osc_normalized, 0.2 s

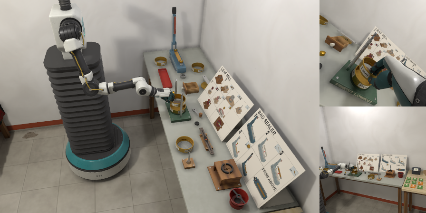R 566 -354 109, 43 0 -91, 91 2 43, 0, tips 15 39 124, 23 54 125, 6 55 125, -10 43 56, -22 42 51. Base. Camera 272 -1693 1215, 13 75 -65, 99 -17 0

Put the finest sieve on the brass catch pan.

[0.010, -0.002, -0.038, 0.010, 0.061, 0.000, 1.00, 0.000, 0.000, 0.000, 0.000, 0.000, 0.000, 0.000, 0.000, 0.000, 0.000, 0.000, 0.000, 0.000, 0.000, 0.000, 0.000, 0.000, 0.000]
